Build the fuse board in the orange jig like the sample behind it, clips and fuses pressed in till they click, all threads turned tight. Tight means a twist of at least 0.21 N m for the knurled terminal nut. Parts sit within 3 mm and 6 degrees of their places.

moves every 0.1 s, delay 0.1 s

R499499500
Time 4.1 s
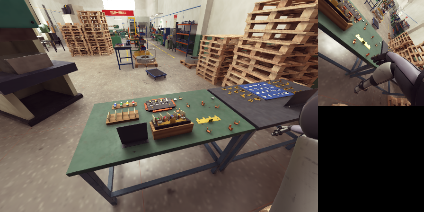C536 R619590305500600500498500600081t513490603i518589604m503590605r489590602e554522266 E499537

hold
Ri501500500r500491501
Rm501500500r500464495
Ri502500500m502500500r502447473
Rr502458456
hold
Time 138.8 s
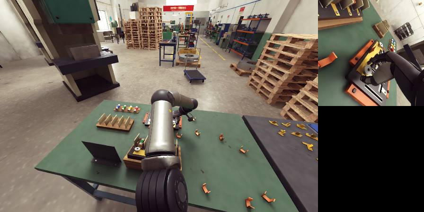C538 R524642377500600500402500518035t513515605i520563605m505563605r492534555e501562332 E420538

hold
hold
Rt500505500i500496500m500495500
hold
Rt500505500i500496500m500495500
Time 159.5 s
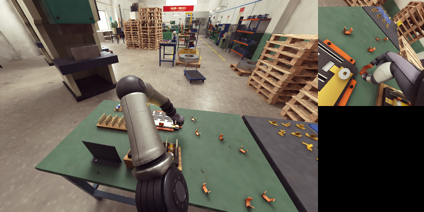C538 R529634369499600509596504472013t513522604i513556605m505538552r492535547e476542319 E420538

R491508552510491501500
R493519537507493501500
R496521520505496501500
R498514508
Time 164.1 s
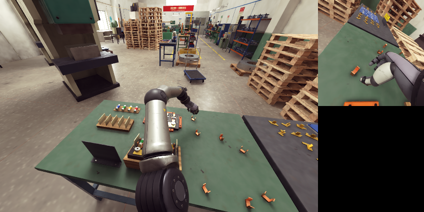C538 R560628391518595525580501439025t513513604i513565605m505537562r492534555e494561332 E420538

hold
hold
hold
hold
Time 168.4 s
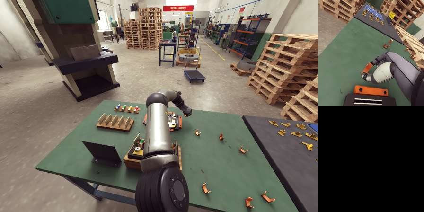C538 R548638396513596526585503447013t513522604i513556605m505538552r492535548e495565333 E420538

R431497508495478506500
R433498509495479506500
R445503507496483505500
R460508505497488503500
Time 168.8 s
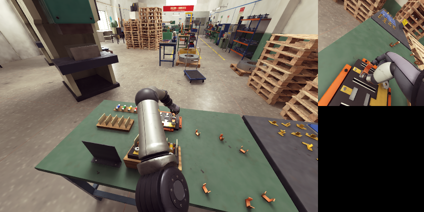C538 R525637399500597523595507470013t513522604i513556605m505538552r492536547e486559330 E420538

R478508502498493502500
R490505500499497501500
hold
hold
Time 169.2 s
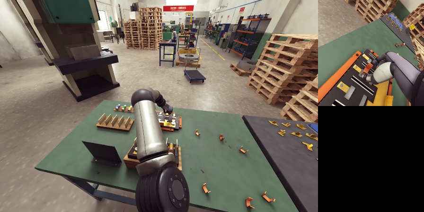C538 R515639401495598519598509480013t513522604i513556605m505538552r492536547e483560329 E420538

R500499499
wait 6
R500501499
R500503500501499500500
R500505500
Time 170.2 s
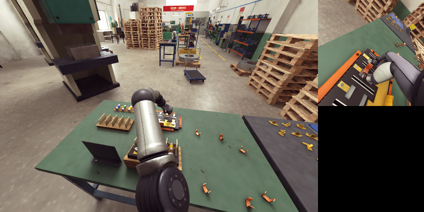C538 R514640401495598519598509480013t513522604i513556605m505538552r492536547e483560329 E420538

R501505500
R502503500
R504502501
R503501501503500498500t502512497
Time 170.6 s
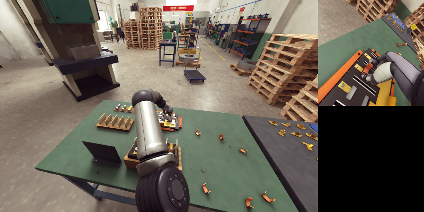C538 R515642401495598520598509481013t513522604i513556605m505538552r492536547e483561330 E420538

R502500499506500496500
R499501497511500492500
R497502494514500490500
R496503494511500491500
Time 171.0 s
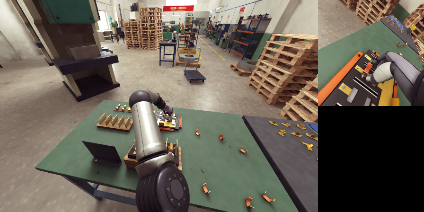C538 R515642402500596528598506482013t513522604i513556605m505538552r492536547e481561329 E420538

R497503495
R498502497
hold
hold
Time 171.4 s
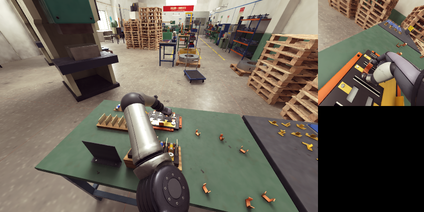C538 R515643401506594535598501482013t514522604i513556605m505538552r492536547e473562327 E420538

hold
hold
Rt501506499i501495499
R500498499t500499500i500499500
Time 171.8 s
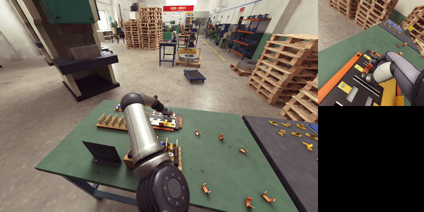C538 R514643401506594535598501482013t514522604i513556605m505538552r492536547e473562327 E420538

Rt500498500i500501500
Rt500497500i500503500
Rt500497500i500504500
R499495499t500494500i500507500m500499502r500499502
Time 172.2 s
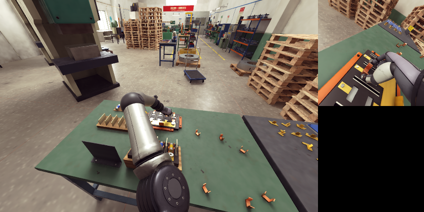C538 R514643400506594535598501482017t514519605i513559605m505538552r492536547e473562327 E420538

R499484499t499495500m500499506r500499504e503489498
R501471497500501500500t499496500m500499507r500499504
R512465489499506500500m500499506r500499505
R524467479498512500500i500501500m500500504r500499504
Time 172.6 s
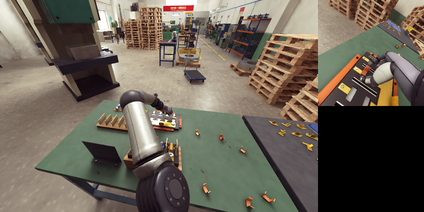C538 R514637400506594535598501481025t513514605i513565605m505537559r492534551e474559326 E420538

R537476469496519501500m500500503
R544485463495524502500r500500502
R549491460495526502500
R550494458495527502500
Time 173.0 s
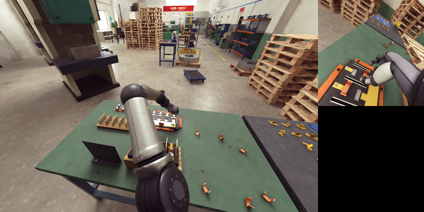C538 R526630391511595529592501461025t513513605i513565605m505537562r492534555e476552324 E420538

R551494458495527502500e524495505
R550494458495527503500
R551494458495527503500
R550494458496527503500
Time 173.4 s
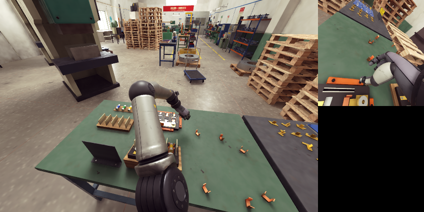C538 R543628377516597519576501435025t513513605i513566605m505537562r492534555e483549326 E420538

R550494458496527504500
R547496460497526504500
R536506470498519503500
R522516481498512502500
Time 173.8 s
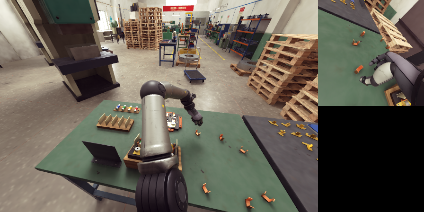C538 R560627363516598510552501415025t513513605i513566605m505537562r492534555e492550328 E420538

R509516491
hold
hold
hold
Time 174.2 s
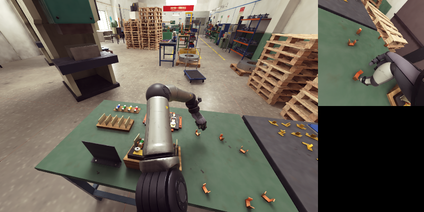C538 R564631360515599508546500411025t513513605i513566605m505537562r492534555e497554330 E420538

hold
R500511499500501499500e506505502
R499522499500502499500
R499532499
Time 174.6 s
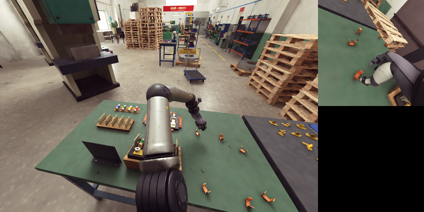C538 R564633360515599508546500411025t513513605i513566605m505537562r492534555e497554330 E420538

R499534500
R499530499501501500500
R499524499
R499514499
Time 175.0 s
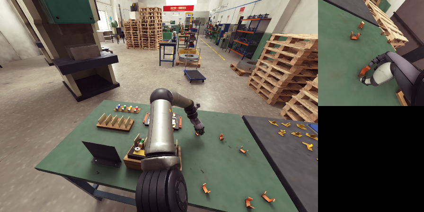C538 R564644360516598508544500410025t513513605i513566605m505537562r492534555e500560332 E420538

hold
hold
R499500499
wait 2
Rt500505500i500495500
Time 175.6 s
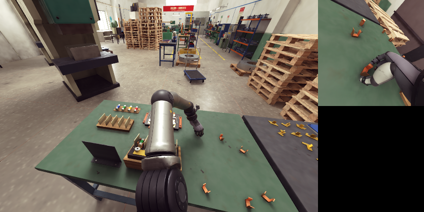C538 R564647360516598508544500410025t513513605i513566605m505537562r492534555e501562332 E420538

hold
Rt500505500i500495500
Rt500505500i500495500
Rt500504500i500495500
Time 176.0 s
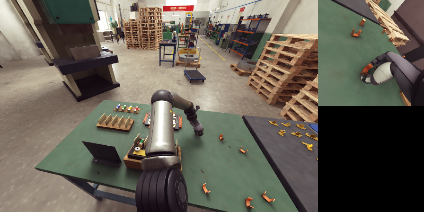C538 R564647360516598508544500410018t513518605i513560605m505537562r492534555e501562332 E420538

Rt500505500i500495500
Rt500505500i500495500
Rt500504499i500496499
Rt500508498i501492498m500500498r500500498
Rt501512497i502489497m500500497
Rr500500497
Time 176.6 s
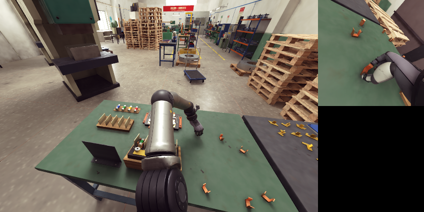C538 R564647360516598508544500410013t513521605i513557605m506537562r492534555e501562332 E420538

Rt501512497i502488497m500500497
Rr500500498
Rm500500497r500500498
hold
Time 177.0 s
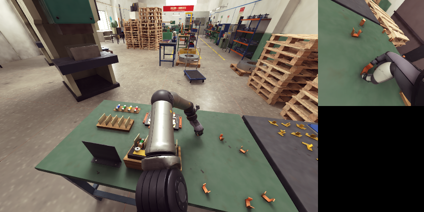C538 R564647360516598508544500410012t513522605i514556606m506537558r492534552e501562332 E420538

Rm500500497r500500498
R500497499
R500485499m500500498r500501498
R497473501500498500500
R486469512502491499500
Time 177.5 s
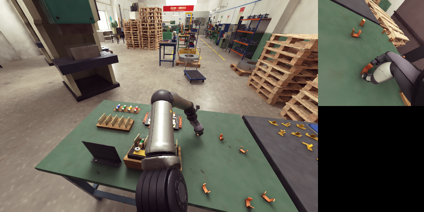C538 R564646360516598508544500410012t513522605i514556606m506537554r492534549e501562332 E420538

R474473524503483498500m500501499r500501498
R464481535505475498500
R459486541506471498500e476483491
R457489543507469498500e478485491
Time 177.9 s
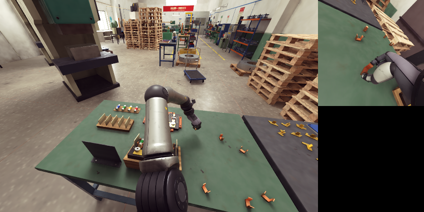C538 R558637366516598513557502418012t513522605i514556606m506538553r492536547e494555330 E420538

R456490543507469498500e480488492
R456490543507468499500
R456492544507468500500
R458498543507469501500
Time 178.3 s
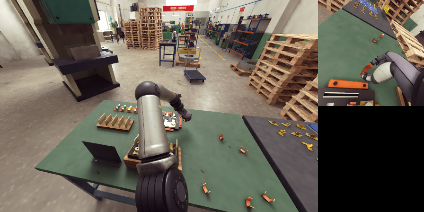C538 R543634381511596525582506444012t513522605i514556606m506538553r492536547e487550327 E420538

R462507540507472501500
R471516530505479501500
R481522518504486501500
R491518508
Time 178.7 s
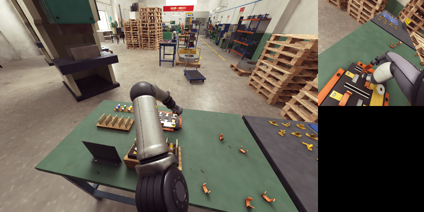C538 R530635395500594534596509474012t513522605i514556606m506538553r492536547e484551327 E420538

hold
hold
hold
Rt502512497r500501500
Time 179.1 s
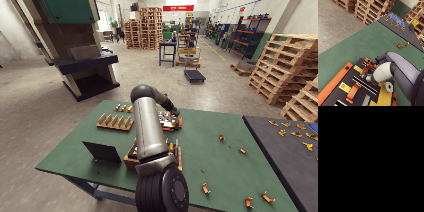C538 R528640398497593536597510480012t513522605i514556606m506538553r492536547e483554328 E420538

hold
hold
hold
hold
hold
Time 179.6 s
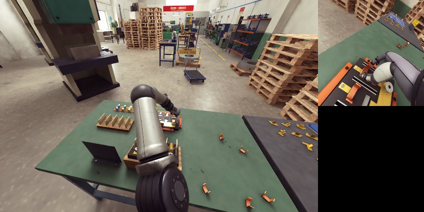C538 R528640397497593536597511480012t514522605i514556606m506538553r492537547e484554328 E420538

hold
R499500500499499499500
R499502500499498498500
R499504500499498498500
R499505499
R501504497
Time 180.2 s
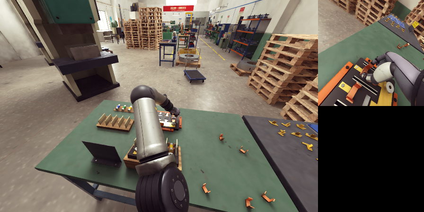C538 R528641398498594534598509481012t514522605i514556606m506538553r492537547e483555328 E420538

R502502495
R502501496497500499500
R501500498493500498500
R499500502487500496500
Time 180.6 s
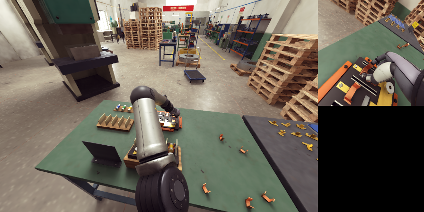C538 R528642397499594533598508481012t514522605i514556606m506538553r492537547e483556328 E420538

R498501505483501495500
R498501505486501496500
R498501504
hold
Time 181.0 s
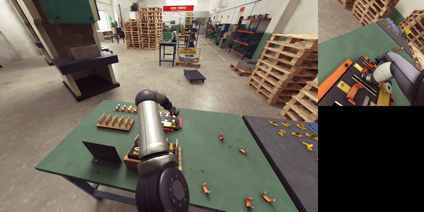C538 R528643398504598517598500480012t514522605i514556606m506538553r492537547e486561330 E420538

hold
hold
hold
hold
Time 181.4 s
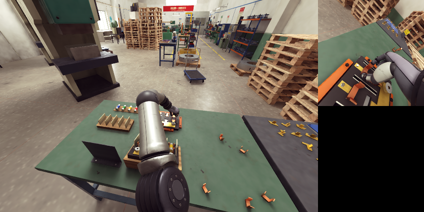C538 R528643398504599516598499480012t514522605i514556606m506538553r492537547e487562331 E420538

Rt500509498i500491497
Rt500503499i500497499
Rt500499500i500501500
R499498499t500498500i501502500
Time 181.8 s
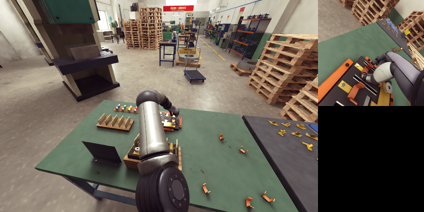C538 R528643398504599516598500480014t514521605i513557605m506538553r492537547e487562331 E420538

Rt501497500i501503500
R500495499t501496500i501504500
R500482498t500493500i500507500m500499504r500499504
R503469496500502500500t499494500i499505500m500499506r500497505e501481495
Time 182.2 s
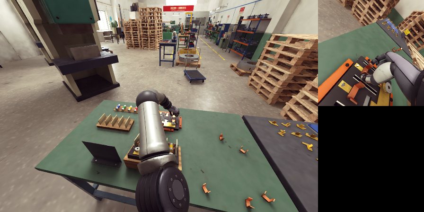C538 R528642398504599516598500480019t514518605i514561606m506538553r492537547e487562331 E420538

R514464487502509500500m500499506r500498505e502476493
R530469476504519499500t499499500m500500505r500499504e505480495
R544479467506528498500r500500504e506487496
R551487462507533497500m500500502e508495500
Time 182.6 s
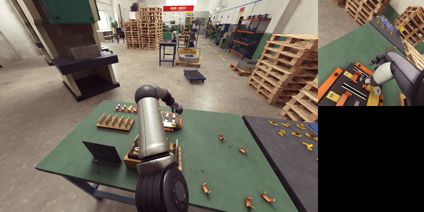C538 R534632394506598518595500468025t513513605i513565605m506536561r492534553e487555329 E420538

R555493459506536496500e511501502
R555495458506537495500e514505504
R556495458506537494500e518509506
R555495458505537493500e520512506
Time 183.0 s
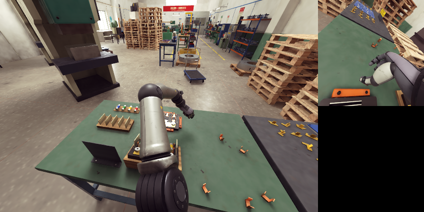C538 R552629381518596521574500433025t513513605i513565605m506536562r492534555e490554329 E420538

R556495458504537493500
R555495458504536493500
R555495459503536493500
R555495459503536492500
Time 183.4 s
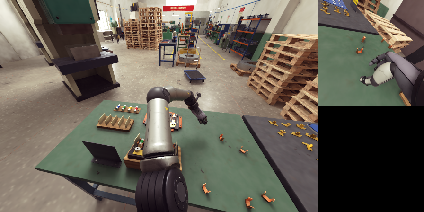C538 R571628367533593515540500408025t513513605i513565605m506536562r492534555e497558331 E420538

R556495460502537492500
R553498462501535492500
R540508471500526494500
R525517481499516496500
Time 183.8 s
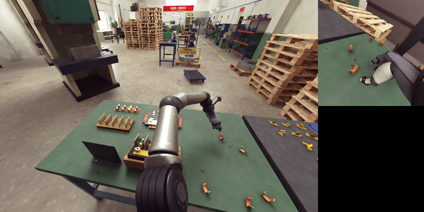C538 R590627354544590500499500400025t513513605i513565605m506536562r492534555e509570333 E420538

R511516491
R503509496500503498500
hold
hold
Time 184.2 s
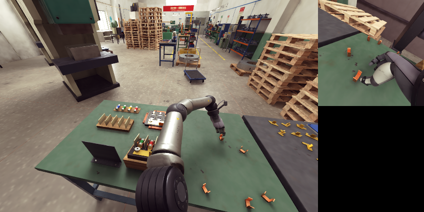C538 R594631351547588495489500401025t513513605i513565605m506536562r492534555e517579332 E420538

R499499498500500500500
hold
hold
R506509500500502500500
R513518500500503500500
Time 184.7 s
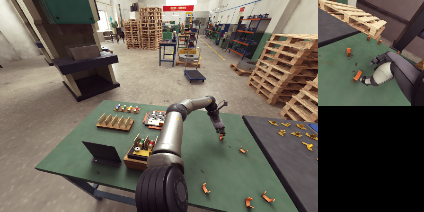C538 R595632350547588495489500401025t513513605i513565605m506536562r492534555e517579332 E420538

R515529500500504500500
R512534499
R506532498
R501526498
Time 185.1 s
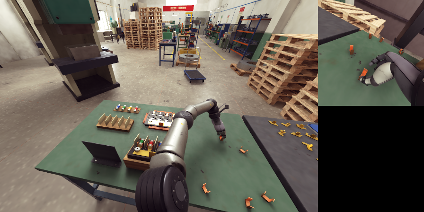C538 R599639351547588493486500401025t513513605i513565605m506536562r492534555e526589329 E420538

R499516499
hold
hold
hold
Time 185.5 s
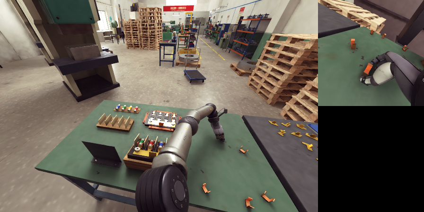C538 R600647351546588493485500401025t513513605i513565605m506536562r492534555e530593326 E420538

hold
hold
hold
R497498499
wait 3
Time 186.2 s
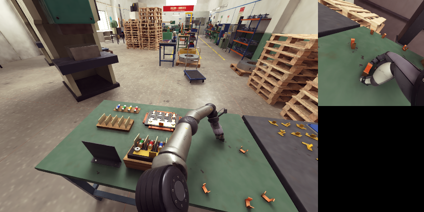C538 R599647351546588493485500401025t513513605i513565605m506536562r492534555e530593326 E420538

hold
Rt500505500i500495500
hold
Rt500505500i500495500
Rt500505500i500495500
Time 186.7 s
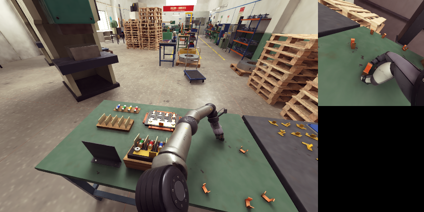C538 R599647351546588493485500401019t513517605i513561605m506536562r492534555e530593326 E420538

Rt500505500i500495500
Rt500505500i500495500
Rt500501500i500498500
Rt500505499i500494499
Rt500509497i501490497m500500498r500500497
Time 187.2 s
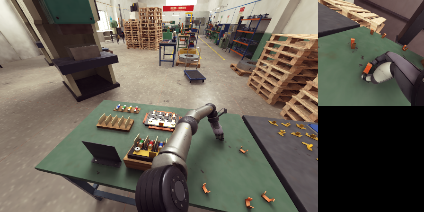C538 R599647351546588493485500401014t513520605i513557606m506536562r492534555e530593326 E420538

Rt501512497i502488497m500500497
Ri502489497
Rt501513497i502488497m500500497r500500498
Rr500500498
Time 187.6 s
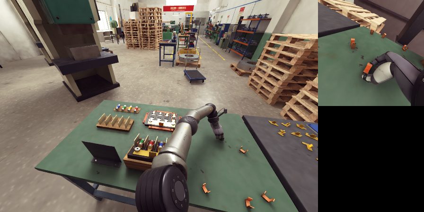C538 R599647351546588493485500401012t513521604i513556605m506536559r492534552e530593326 E420538

Rm500500497r500500498
hold
Rm500500497r500500498
R499496498
R498483498
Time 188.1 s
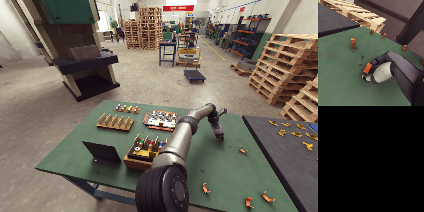C538 R599647351546588493485500401012t513522604i514556606m506537555r492534549e530593326 E420538

R494470501501498500500i501488496m500501499r500501498
R478468508501490501500
R460475515501481502500
R444484520501474503500e440431514
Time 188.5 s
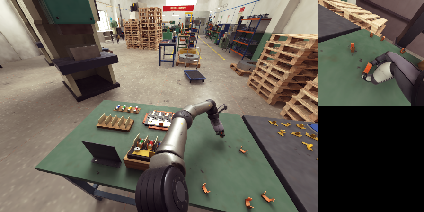C538 R596639353546589497491501400012t513521605i513556605m506537553r492535547e523587330 E420538

R437489523500469504500i501488497m500501499r500501499
R434492525500467504500
R433493527500467504500
R434493527500468504500
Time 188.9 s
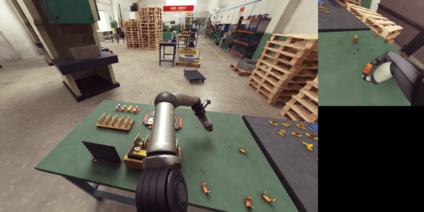C538 R577635361541590513525502403013t513522604i512556605m506538553r492536547e504565333 E420538

R435492527499468504500
R436492527499468505500e466471485
R436492527499469505500e470474484
R436492527499469505500e474478485
